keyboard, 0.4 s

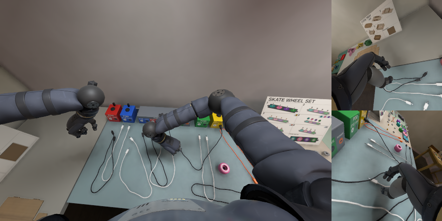R 39 631 250, 2 100 6, 96 0 -30, 25, tips 15 27 124, 24 67 125, 6 66 125, -10 40 66, -22 39 60. L -342 435 254, -1 100 5, 96 0 29, 24, tips 15 -27 124, 23 -66 125, 6 -67 125, -10 -40 66, -21 -39 60. Base. Head -7 50. Camera 680, 0 77 64, 100 0 0

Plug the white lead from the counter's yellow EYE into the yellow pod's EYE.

R> d7 f21 w8 q1
